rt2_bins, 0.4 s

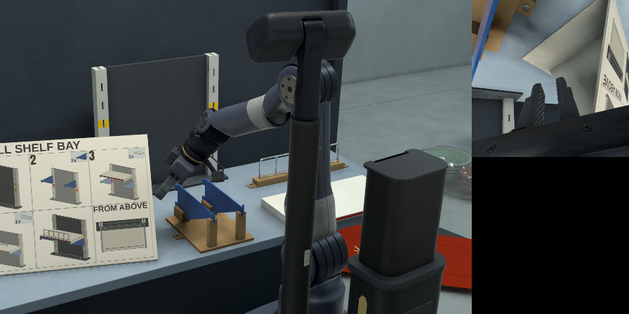R 489 120 123, 41 42 -81, -69 72 2, 19. Camera -984 972 923, 75 -54 -38, -58 -81 2

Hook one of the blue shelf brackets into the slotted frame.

0 133 107 135 121 139 70 212
